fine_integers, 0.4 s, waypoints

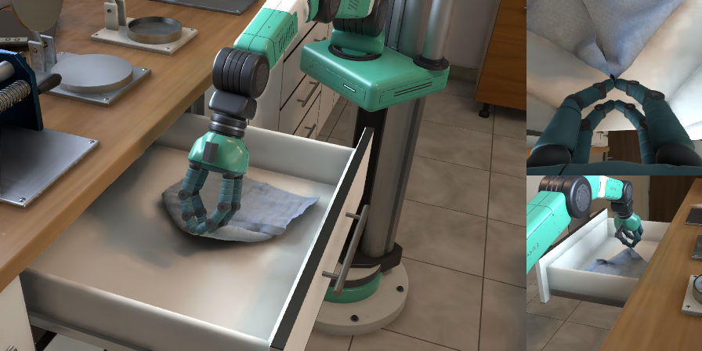R 743 399 811, 43 26 -86, -51 86 1, 0, tips 18 -7 147, 18 8 148, -18 6 148, -18 -5 148. Camera 1143 1090 1433, -50 -67 -55, -82 57 5
74303,39944,81132,-6998,25346,1979,0,1804,-653,14728,1842,766,14765,-1842,593,14763,-1842,-503,14805

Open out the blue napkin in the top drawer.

74303,39941,81129,-6999,25348,1979,0,1804,-1052,14578,1842,918,14515,-1842,794,14513,-1842,-753,14553
